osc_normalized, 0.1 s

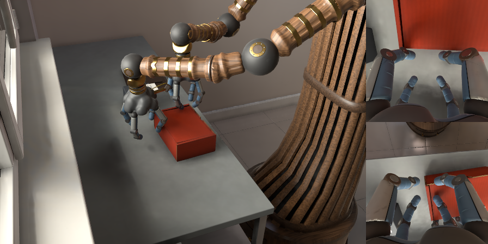R 565 -115 881, -4 9 -100, 75 66 3, 56, tips 0 -38 179, 38 0 179, 0 38 178, -39 0 179. L 756 -43 852, -13 -15 -98, -76 65 0, 86, tips 0 53 179, 53 0 179, 0 -53 179, -52 0 179. Base. Camera 1021 1135 1675, -28 -78 -56, -94 33 0

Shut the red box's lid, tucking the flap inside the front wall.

[0.000, 0.000, -0.013, 0.000, 0.000, 0.000, 0.41, 0.000, 0.000, 0.000, 0.000, 0.000, 0.000, 0.000, 0.000, 0.000, 0.000, 0.000, 0.000, 0.000, 0.000, 0.000, 0.000, 0.000, 0.000, 0.12, 0.000, 0.000, 0.000, 0.000, 0.000, 0.000, 0.000, 0.000, 0.000, 0.000, 0.000, 0.000, 0.000, 0.000, 0.000]
